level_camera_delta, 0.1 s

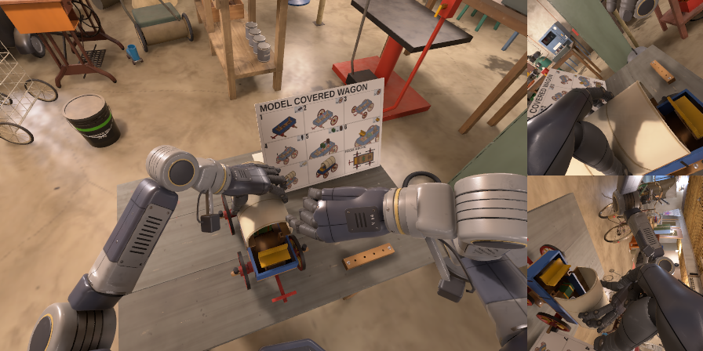R 99 404 212, -21 75 63, -95 0 -31, 55, tips 15 -1 125, 15 95 125, 6 44 74, -10 40 66, -21 39 60. L -4 524 293, 15 99 6, -93 16 -34, 96, tips 7 11 123, 29 -106 121, 2 -106 121, -22 -106 119, -35 -118 92. Base. Camera 731, 1 81 58, 100 -2 0

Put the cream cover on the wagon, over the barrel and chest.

R500500500500500500499i501499500m500500500r500500500l501500500 L499502502501500501491t500478504i500508502m500507501r500508502l501499500 B500500500
